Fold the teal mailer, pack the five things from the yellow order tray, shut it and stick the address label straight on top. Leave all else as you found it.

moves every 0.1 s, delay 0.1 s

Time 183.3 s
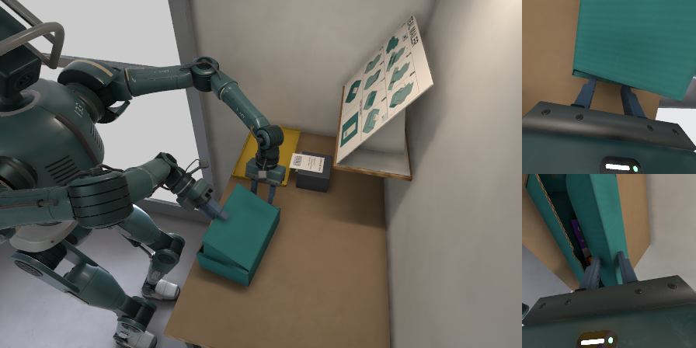C546 R474680380569566470560425473036e435600334 L502689406490596475408501540045e459618474

R499509500
R500505500
hold
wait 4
R499503500504501510505
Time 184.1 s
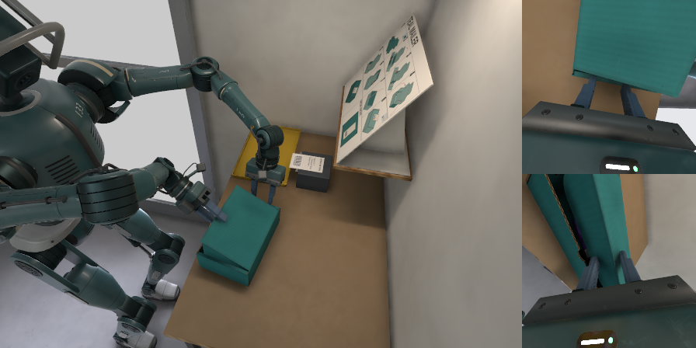C546 R473682381572563469557422475038e436602338 L502689406490596475408501540045e459618474

R495505501508501520511
R494505502510500524500
R493505503510500524506
R492507504511500524500
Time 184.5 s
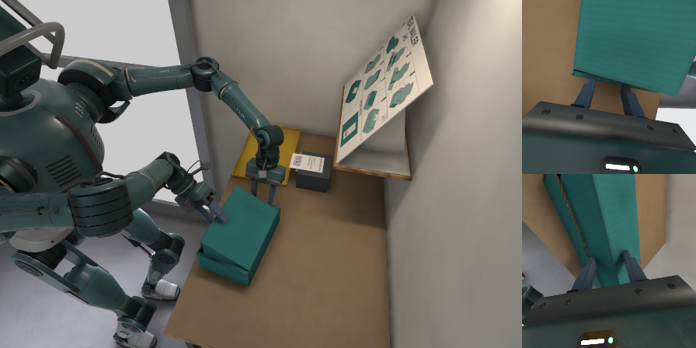C546 R472683381556579475572439468049e436602330 L502689406490596475408501540045e459618474

R493509503511500524506
R493512503510499523500
R495514502509500520500
R496516502506500515500
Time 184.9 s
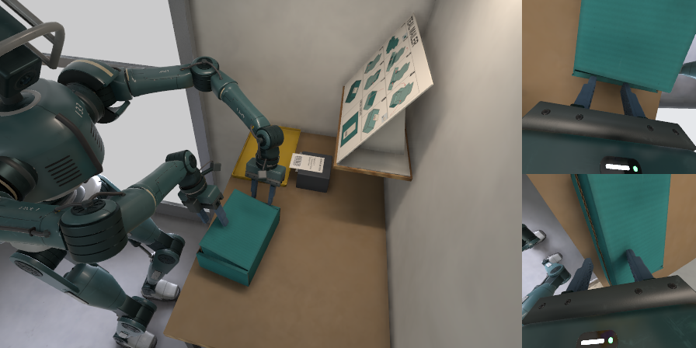C546 R468686383527595488587470462061e435606322 L502689406490596475408501540045e459618474

R498514501504500509500
R498513500
hold
hold
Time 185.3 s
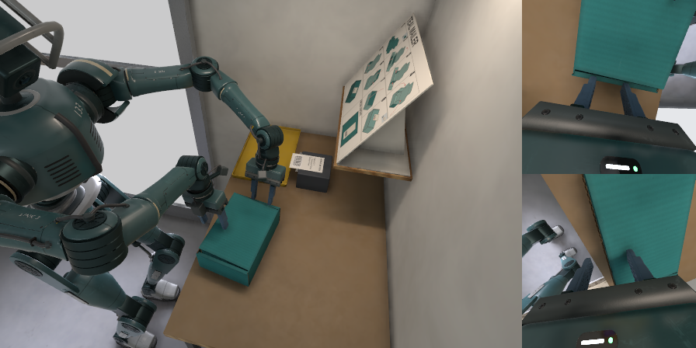C546 R468688383516599494590483460061e435610320 L502689406490596475408501540045e459618474

hold
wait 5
R498511500
R499506500 L500508501
R499500500501499504497 L500509501
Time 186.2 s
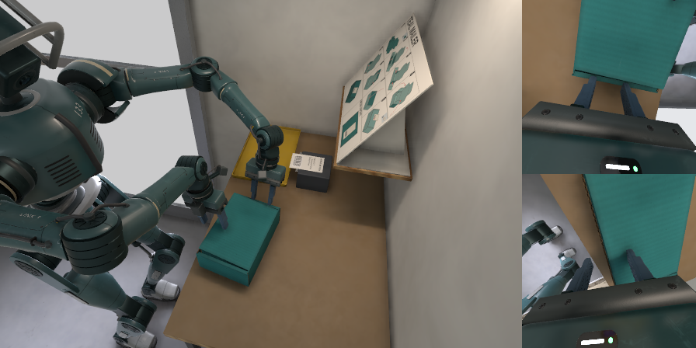C546 R468688383516598494590483460061e435610320 L502689406490596475408501540045e459619474

R501497501500500501500
R503495503498500497494
R507495504497500492500
R510497505496500489496
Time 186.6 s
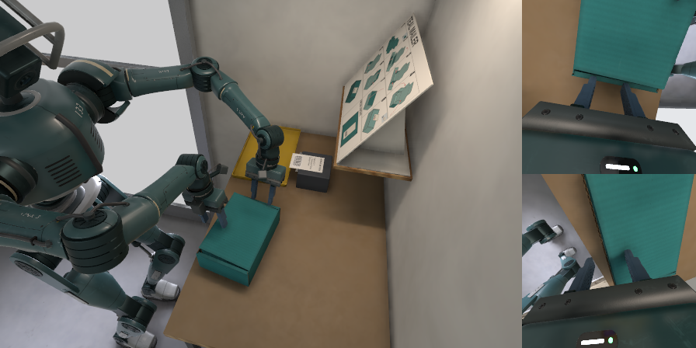C546 R468687384517598493590482460055e435609321 L502689406490596475408501540045e459619474

R510499505495500488500
R510500505494500489488
R509501502496500492500
R507502499498500496500
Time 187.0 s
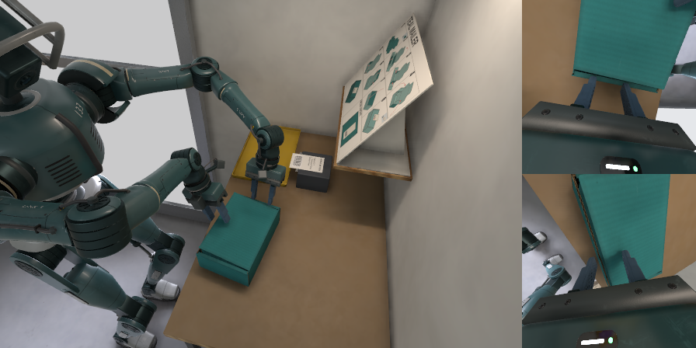C546 R471686386532594486586465462042e436606326 L502689406490596475408501540045e459619474

R505502498
hold
hold
R501501500
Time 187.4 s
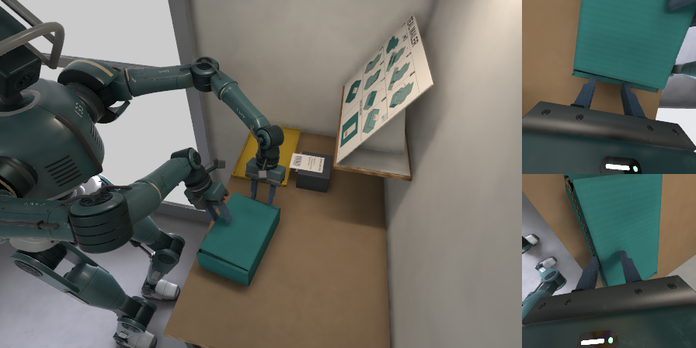C546 R473686385536592484584461463039e436606327 L502689406490596475408501540045e459619474

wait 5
R502502500
hold
hold
hold
R502501500500500499496
R502501499499500497500
R503501499499500497500
R504501499499500498500
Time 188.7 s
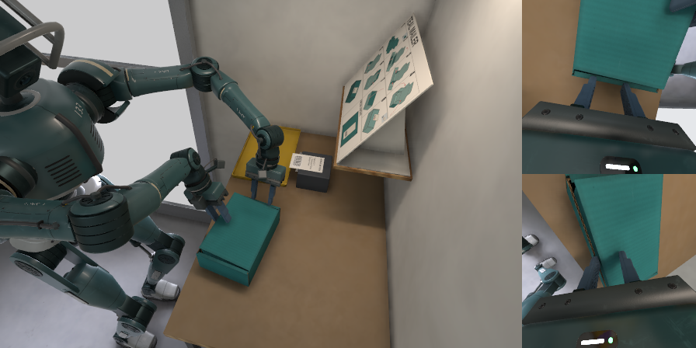C546 R473686386537592484584460463035e436606327 L502689406490596475408501540045e459619474

R504498498500500501500e499494500
R505494498502501504500e499496498
R505492498503501506500e498496493
R505492498503500507500e499500494
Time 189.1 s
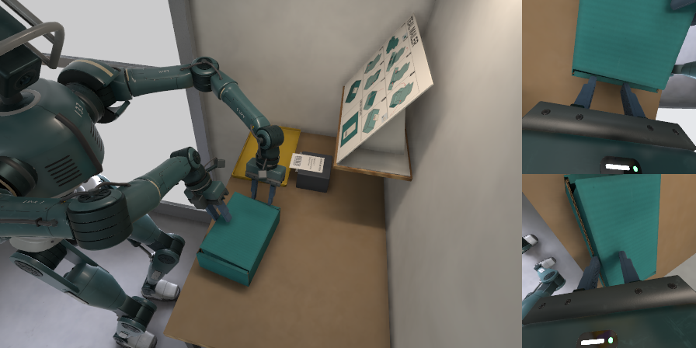C546 R474685385535592485584461463035e436605327 L502689406490596475408501540045e459619474

R505492498503500507500
R504493498503500507500
R503496499
R503499499501500502500
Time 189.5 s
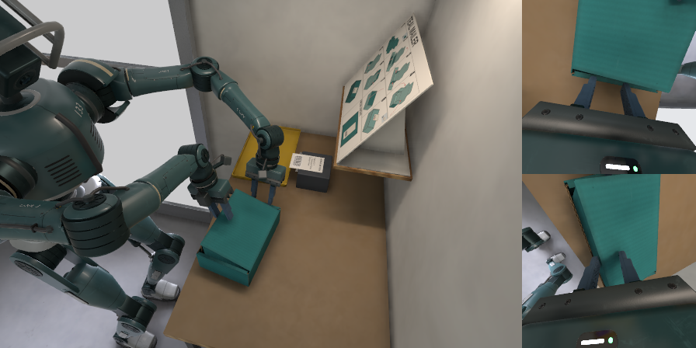C546 R475681385526596489588472461035e435605325 L502689406490596475408501540045e459619474

hold
hold
hold
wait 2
R504495498501500501500
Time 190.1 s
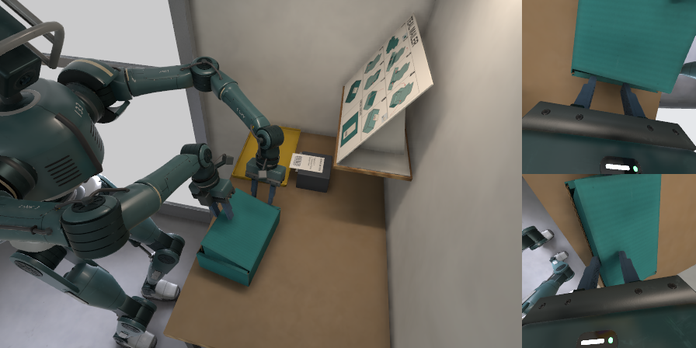C546 R475681385524597490589474461035e435605324 L502689406490596475408501540045e459619474

R506490497501500503496
R507487496502500504500
R507489496502500505500 L500507501
R507489497502500504500 L502499502
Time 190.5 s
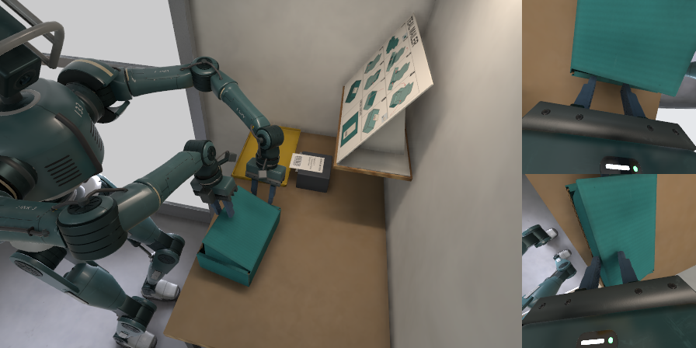C546 R476677384519598492590479461032e435604323 L502689406490596475408501540045e459619474

R506491497501500504506 L505490505500498501503
R503494498502500505500 L508480514494491502500
R498497499503500506509 L508472525488484503500
R495500499503500507500 L504465529485479502500
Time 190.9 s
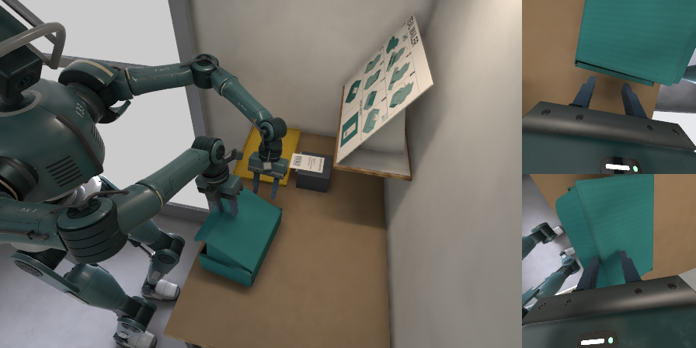C546 R478673383512599495591487461042e434604322 L505683410490595469405500532048e458617477

R494500499503500507512 L499459526485477501500
R493499499503500507500 L494453520487477499500e472483545
R493498499503500507506 L490450514490479497500
R496497499503500507500 L487450510493481496500
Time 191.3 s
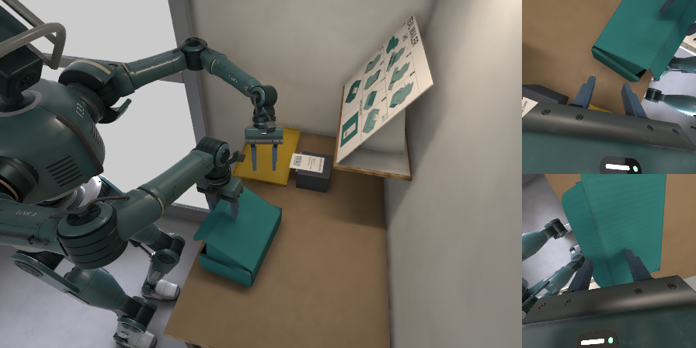C546 R475673383502600499592498460061e434606321 L504665420504586450400504499048e448613497

R500494499503500508500 L488454507494483496500
R503492499504500509500 L492471504497489497500
R506491498504500510496 L497490501499496499500
R507490497505500511500
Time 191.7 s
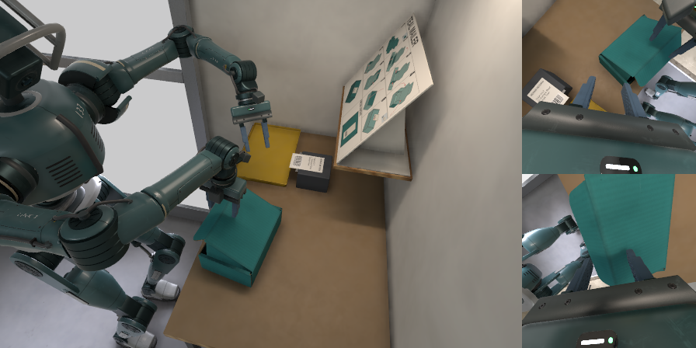C546 R475670382490599505591511460061e434608321 L499650423519582446403509479048e438608508

R507489497504500510500
R506487497503500508500
R506487497502500506497
R507487497502500504500
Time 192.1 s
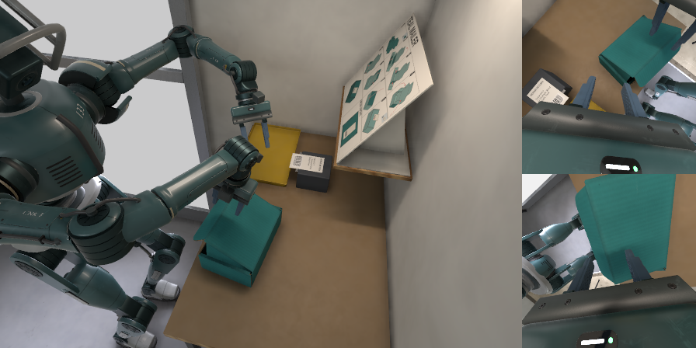C546 R479664381476596511588527461054e436609325 L500650422519582446403508479048e438607508

R507487497502500503500
R506486496501500502500
R504484496500500502500
R499480495
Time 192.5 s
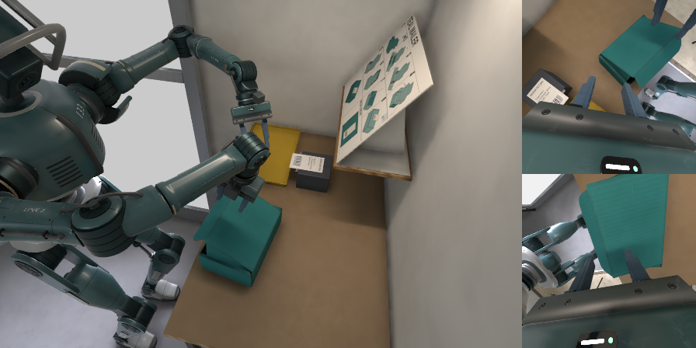C546 R481659379472595512587530462054e436608327 L500650422519582446403508479048e438608508

R494477493
R491476491
R491477492
R494486496
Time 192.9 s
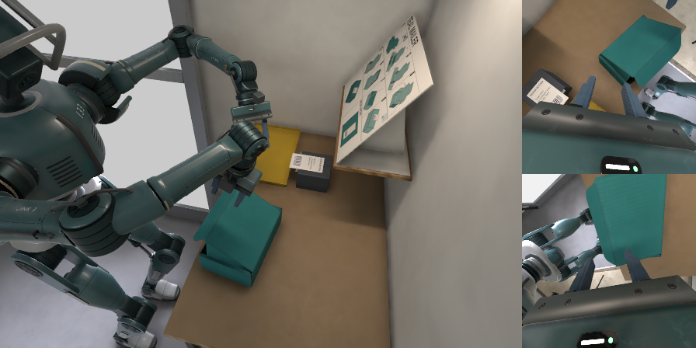C546 R479650377472595512587531462054e435604325 L500650422518582446403508479048e438608508

R498495498
R500500500
hold
hold
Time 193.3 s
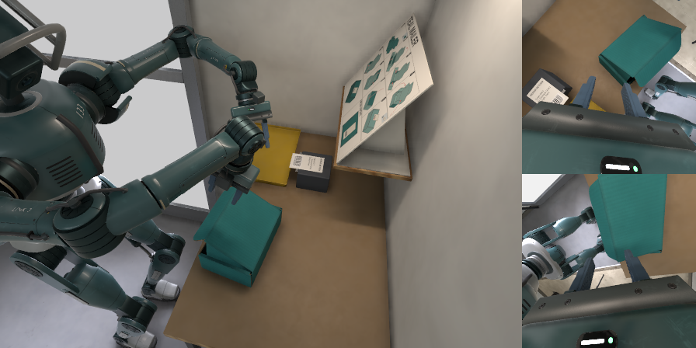C546 R478647376472595512587531462054e434602323 L500650422518582446403508479048e438608508

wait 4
R499499500
hold
hold
hold
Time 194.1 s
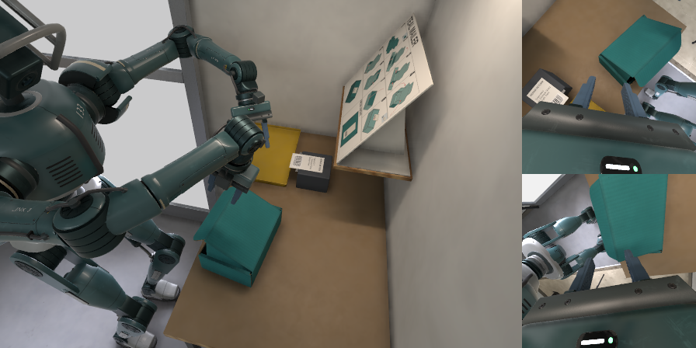C546 R477647376472595512587531462054e434602323 L500650422519582446403508479048e438608508

R490501501500490499516e498496495 L489519506497504518495
R479501502499481498500e497494492 L478536511492507535500
R475502503498477498500e497494493 L474542511486509542495
R475503503498478498500 L475538506482508541495
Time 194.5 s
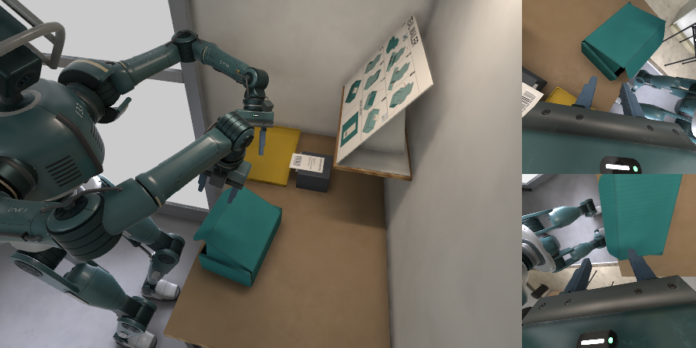C546 R472647376472596506593529477070e433600321 L494659425488579440404476486042e441611506

R476503503498478497500 L476534500476504538500
R477505502499478497500 L478531494471500534500
R479507502500477497500 L481528488467494528500
R480508502500477497500 L483524483467489523494
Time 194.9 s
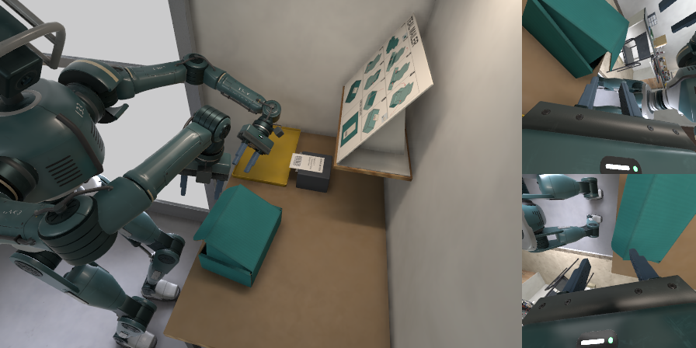C546 R461649378477597495596524513070e432599318 L484675424453528417433427513038e445633499

R481509502500478497500 L486515479477490515500
R481510502500478496500 L488507476489494507495
R482512502501478496500 L489501475496498502500
R484514502501478496500 L489501477499499500495
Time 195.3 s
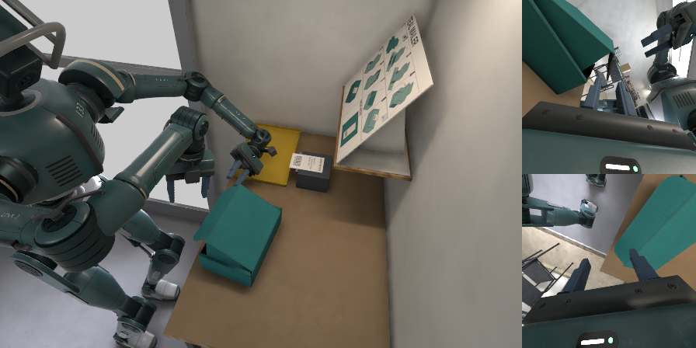C546 R454653378484598489590519540070e432600316 L479679416459502409442422524027e443643498

R485516502501478495500 L492501481
R486517501502478495500 L493501485500500500495e503498497
R486518501502478495500 L496500491e503497498
R487519501502479494500 L499500497500500500495e500499500
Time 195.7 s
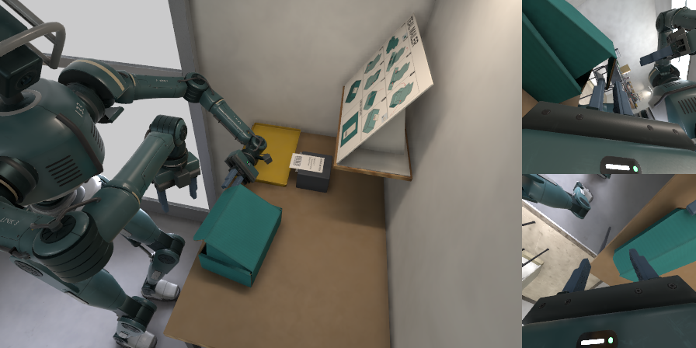C546 R447660379495599488573512567070e431602313 L475680408459502409442422524017e443644497

R488521501502479494500
R490522501503479494500 L500499501501500501497
R491521501503480494500 L500493500504500509500
R492519501502483494500 L500486500508500518497
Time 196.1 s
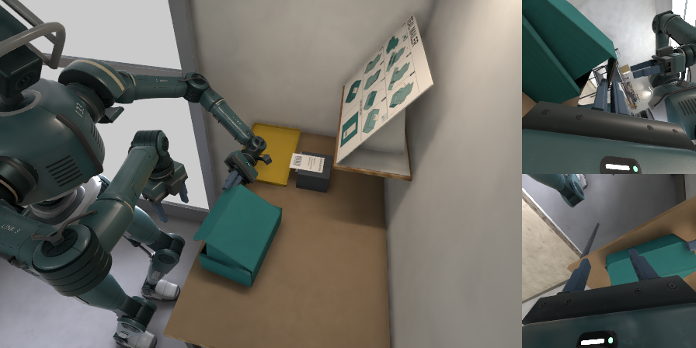C546 R443669380507599492550503587070e431606310 L475679408459502409443421523007e443643497

R495512501501490496500 L500483500510500523500
L500483500510500524500
L502482499509500524500
R500500500500500500500 L503482499509500524497
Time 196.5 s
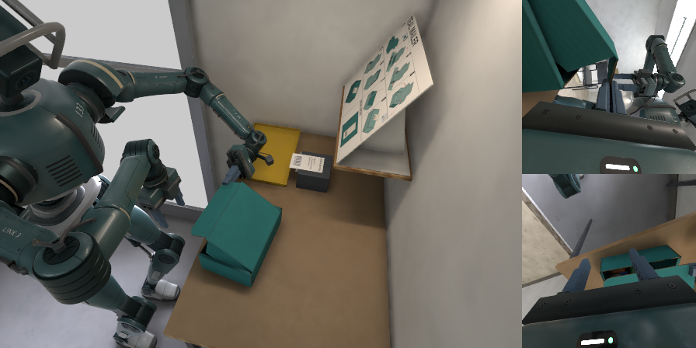C546 R441673380513599495539500592070e430609308 L475671408459501409477403510002e444638499

L504482498510500524500e504486500
L505483498510500524500e505486499
Re499496500 L507483498509500524505e505488497
R501500499 L507483497509500524500
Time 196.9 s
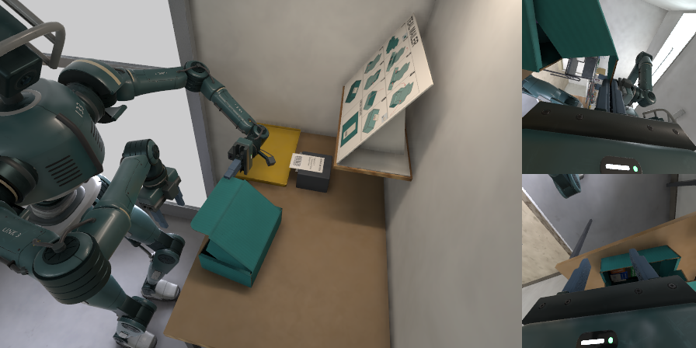C546 R441673380513599495538500592070e430608308 L477664407458500409511401495002e446633499

R508504498 L509483496510500524500
R515508496 L509484496510499524500
R518510495 L511484496510499524500
R519510495 L511485495510499524500
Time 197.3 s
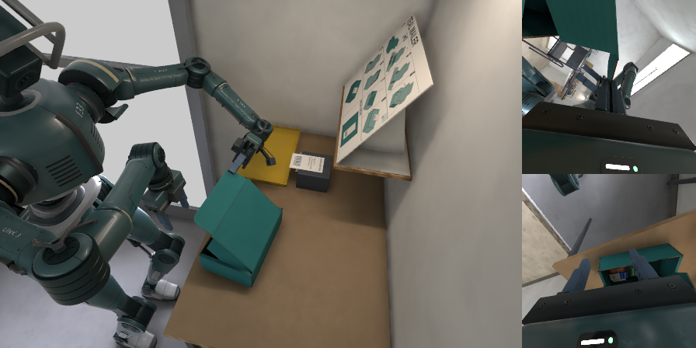C546 R445675379513599495539500592070e430609308 L480657406458499409540410483002e447630497

R519511496 L512486495510500524500
R519511496 L512487495509500522500
R518510495 L508492497506499514500
R517509495 L503497499502499506500
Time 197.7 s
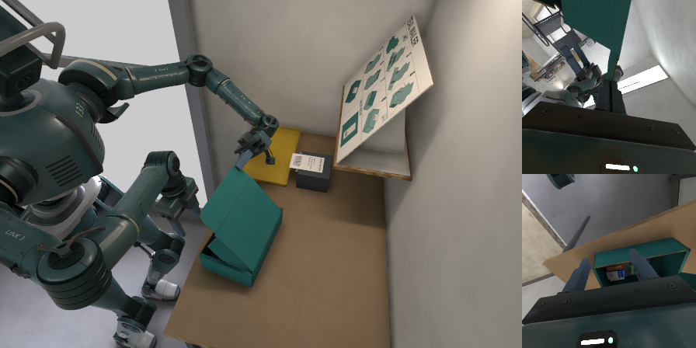C546 R453680377513599495539500592070e430612307 L485651404459498409566430472002e450626494

R511506498
hold
R500500500
hold
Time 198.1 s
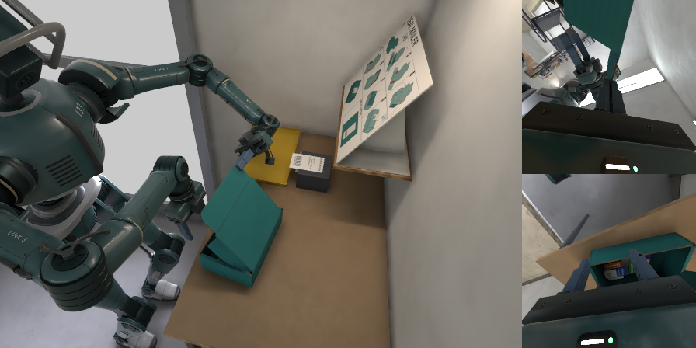C546 R456682376513599495538500592070e430614307 L485651404459497409567432472002e450626494

hold
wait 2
R513499509497500493505
R526498518494500485508
R531500522492500482500
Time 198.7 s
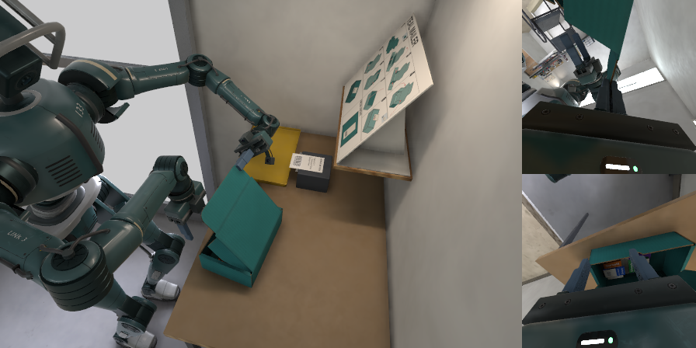C546 R458682377517598493539500592070e431613309 L485651404459497409567432472002e450626494

R531502518493501483500
R531507514494501486500
R529511510496500488500
R525516505497500492500
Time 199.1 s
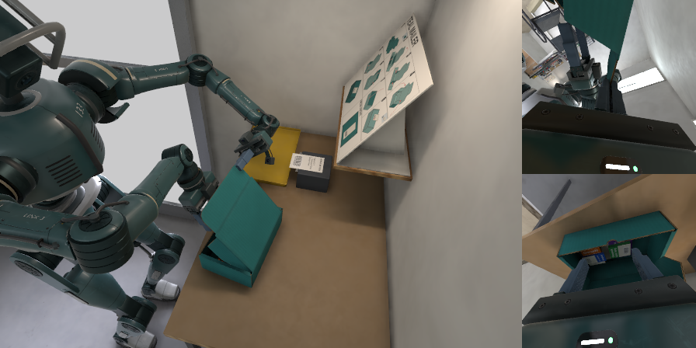C546 R471683385539591483539500592078e436612323 L485651404459497409567432472002e450626494

R520520500498500495500
R518523497499500497500
R516524496
R513521496500500499500
